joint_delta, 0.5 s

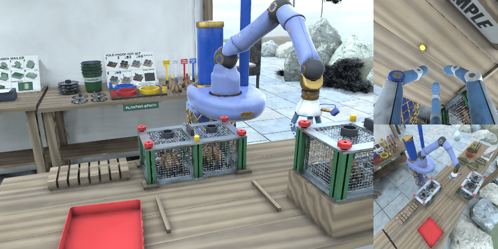R joints -34 48 -31 91 30 50 76, 558 115 128, -1 0 -100, 10 -100 0, 38, tips 0 -27 146, 23 13 147, -23 13 146. Torso joints 582. Base. Camera 1537 -595 584, -91 24 -33, 27 96 -3

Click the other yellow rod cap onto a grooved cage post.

R476589531434525471552501t500500500i500500500m500500500
